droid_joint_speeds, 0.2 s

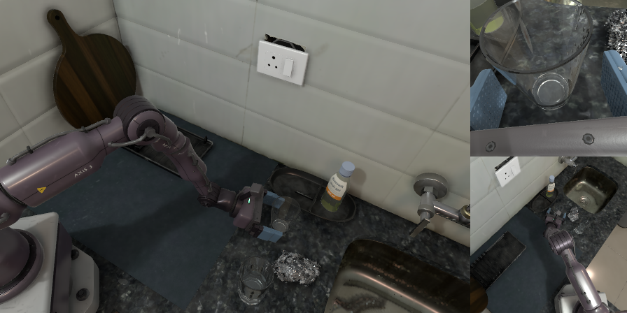R joints -23 73 -8 89 -128 56 -13, 553 46 47, 86 -42 -29, -42 -91 6, 94. Camera 299 -318 749, 22 63 -75, 96 -27 6

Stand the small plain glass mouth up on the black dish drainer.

[0.09, -0.03, 0.00, -0.10, -0.11, -0.09, 0.15, 0.07]
